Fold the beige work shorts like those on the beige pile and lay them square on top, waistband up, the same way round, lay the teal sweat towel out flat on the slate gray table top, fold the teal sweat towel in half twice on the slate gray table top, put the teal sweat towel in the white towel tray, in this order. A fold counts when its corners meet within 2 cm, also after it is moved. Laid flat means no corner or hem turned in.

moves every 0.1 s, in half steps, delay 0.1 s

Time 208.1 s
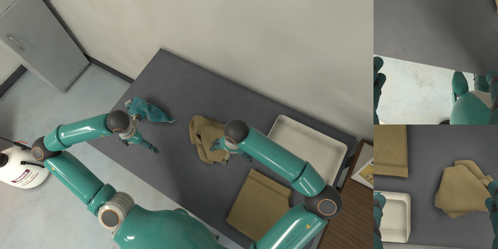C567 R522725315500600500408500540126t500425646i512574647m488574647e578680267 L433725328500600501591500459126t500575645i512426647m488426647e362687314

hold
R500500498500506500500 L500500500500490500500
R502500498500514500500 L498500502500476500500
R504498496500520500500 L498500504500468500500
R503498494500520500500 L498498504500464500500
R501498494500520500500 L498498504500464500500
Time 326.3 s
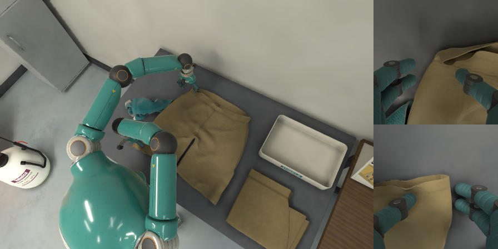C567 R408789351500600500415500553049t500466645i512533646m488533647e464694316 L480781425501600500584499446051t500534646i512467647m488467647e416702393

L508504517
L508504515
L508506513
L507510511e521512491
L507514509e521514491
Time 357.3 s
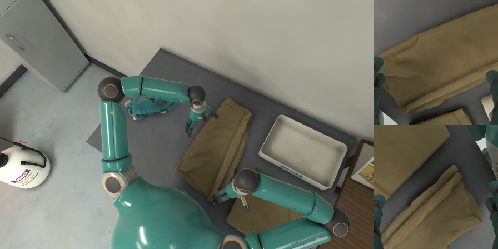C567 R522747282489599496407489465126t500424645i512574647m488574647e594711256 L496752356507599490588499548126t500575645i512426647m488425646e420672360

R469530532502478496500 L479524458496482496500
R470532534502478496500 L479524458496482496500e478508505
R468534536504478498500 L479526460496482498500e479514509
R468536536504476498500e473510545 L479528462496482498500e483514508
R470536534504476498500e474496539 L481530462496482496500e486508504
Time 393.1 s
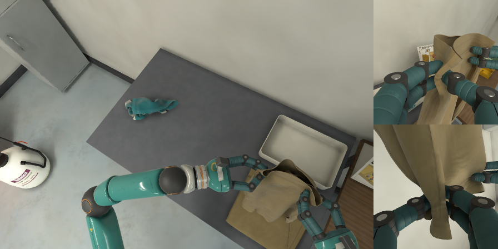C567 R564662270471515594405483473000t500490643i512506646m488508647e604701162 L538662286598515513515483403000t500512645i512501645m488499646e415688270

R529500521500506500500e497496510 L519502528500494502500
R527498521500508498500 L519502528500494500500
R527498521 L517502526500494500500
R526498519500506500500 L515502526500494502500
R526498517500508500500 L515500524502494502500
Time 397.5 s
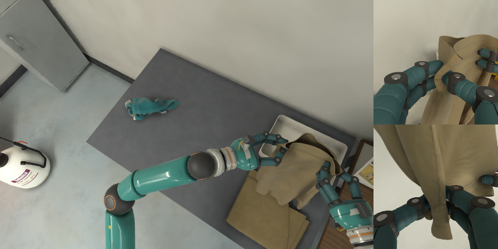C567 R579663286485519597402485488000t500490643i512506646m488509647e599699172 L553663303595518527530484406000t500512645i512502645m488499645e432686271

R520498516502500502500 L505502528500500500500
R520498518 L507502529
R522500520 L507504529500500500500
R522500520 L505504530
R520500518500500502500 L505504530
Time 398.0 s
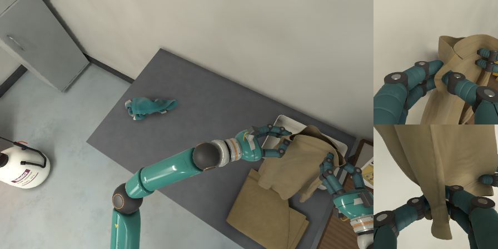C567 R584664293484518597402484487000t500490643i512506646m488509647e596700177 L557664309595518526528484405000t500512645i512502645m488499645e439689272

R520500516 L505504528500500500500
R518500514 L503504526
R518500512 L501504522
R515500506502500502500 L498504518
R512500503 L495504513500500500500
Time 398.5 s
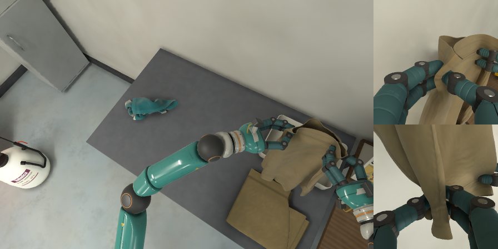C567 R586665297483518597402483486000t500490643i512506646m488509647e594700181 L560665314595518525528484405000t500512645i512502645m488499645e444690272

R510504497 L493508507498500500500
R505506493500502502500 L490510503
R503512490498502502500 L488514499498498502500
R500516484e518502480 L485520496
R500520482498502502500e519508476 L483524492498498502500e468500504
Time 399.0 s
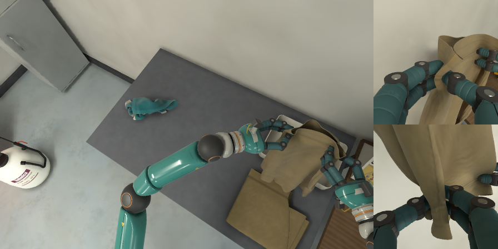C567 R586669296483519597403482486000t500490643i512506646m488509647e595701179 L559668313595520524528483405000t500512645i512502645m488499645e442691273

R498522480 L483526490
R495524476498502502500 L481526488496500500500
R493528477 L480534486496500502500
R493528475498500502500 L478532484
R493530475 L478532482498498502500
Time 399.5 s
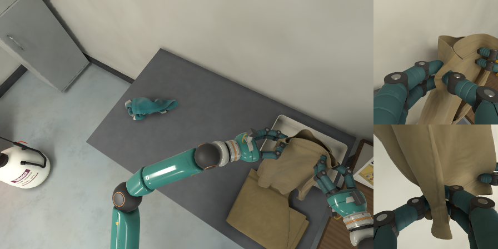C567 R583676292482521596403481486000t500490643i512506646m488509647e600706173 L556676308595521524528482406000t500512645i512502645m488499645e434693274

R493530473498502502500 L478534482496498502500
R493530473 L478532482
R493526475498502502500 L478532484496500502500
R493526475 L478530484
R493524475498500502500 L480526482
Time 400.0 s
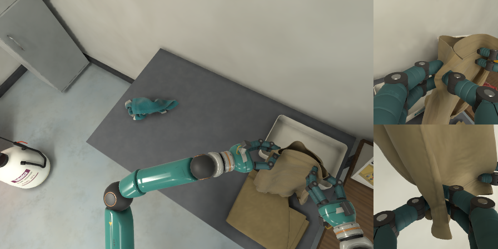C567 R579684286482522596403479487000t500490643i512506646m488509647e603709168 L553684303594523523528480406000t500512645i512502645m488499645e428694274

R493522475496500504500 L480526482496498502500
R493522473496502504500 L478526482
R491522473496502502500 L478526482496498502500
R489522471496502502500e511498471 L478524480496500504500
R489522471496502502500 L475524479496500504500
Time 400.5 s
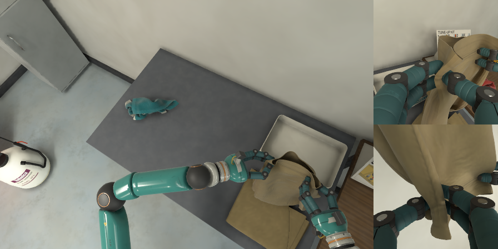C567 R575691279482525595404476488000t500490643i512506646m488509647e607711161 L549691296594525523529478407000t500512645i512502645m488499645e421695273

R488522469 L475524479494498503500
R488522469496500502500 L475524479494498503500
R490522469496500504500 L477524476
R488520469496502504500 L477524476496500502500
R488522469496502502500 L475524477496500504500e473498493
